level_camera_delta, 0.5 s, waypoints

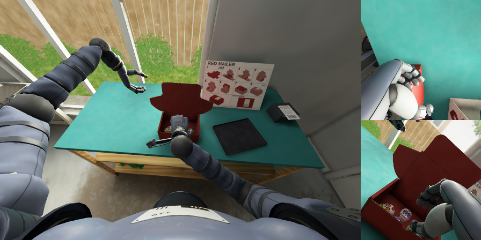R -23 497 330, -3 93 37, -7 -37 93, 32, tips 15 23 125, 21 70 125, 4 70 125, -13 70 121, -27 72 109. L -195 389 550, 82 46 34, 34 -87 37, 47, tips 15 -16 125, 21 -78 125, 4 -78 126, -13 -78 122, -27 -80 109. Base. Head 0 53. Camera 1448, 0 80 61, 100 0 0

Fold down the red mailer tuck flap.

R500500500500500500499t500500500i500500500m500500500r500500500l500500500 L533430434459528482501t500500500i500500500r500500500l500500500 B500500500
